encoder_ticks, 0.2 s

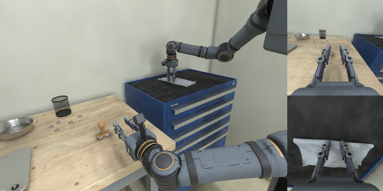R joints 22 37 77 34 -101 -65, 506 -455 91, 0 0 -100, 84 -55 0, 29. L joints 12 20 64 119 -54 -100, 628 214 129, 71 -70 0, -70 -71 9, 30. Torso joints 869. Camera 447 629 416, 22 -90 -38, -97 -22 -5
2298,2464,2923,2437,898,1311,29,2188,2276,2780,3399,1429,914,30,869

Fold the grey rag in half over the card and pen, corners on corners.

2307,2469,2923,2442,890,1313,26,2188,2275,2780,3399,1429,914,30,869
